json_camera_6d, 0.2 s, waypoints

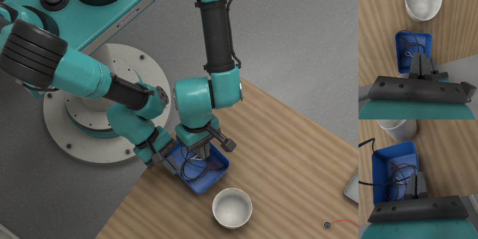R -18 123 1555, 59 70 41, -73 68 -10, 2. L 54 76 1470, 13 67 73, -82 49 -30, 2. Camera 2354, -6 -34 -94
{"right": {"position": [-0.018, 0.123, 1.555], "rotation": [0.352, 0.242, -0.904, -0.730, 0.675, -0.104], "gripper": 0.002}, "left": {"position": [0.054, 0.076, 1.470], "rotation": [0.562, 0.555, -0.613, -0.817, 0.490, -0.305], "gripper": 0.002}}

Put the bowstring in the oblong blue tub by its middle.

{"right": {"position": [-0.018, 0.123, 1.555], "rotation": [0.352, 0.243, -0.904, -0.730, 0.676, -0.103], "gripper": 0.000}, "left": {"position": [0.059, 0.085, 1.490], "rotation": [0.576, 0.564, -0.592, -0.809, 0.499, -0.311], "gripper": 0.003}}
